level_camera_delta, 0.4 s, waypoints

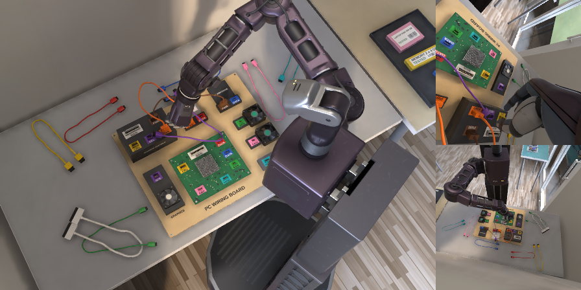R -76 1379 685, -45 83 32, 0 36 -93, 8, tips 13 25 105, 13 54 105, 5 36 63, -8 34 55, -18 33 50. Base. Camera 1583, 3 92 40, 100 -3 0

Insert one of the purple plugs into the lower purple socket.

R487593490513515508501t500500500i500500501m500500500r500500500l501500500 B500500500
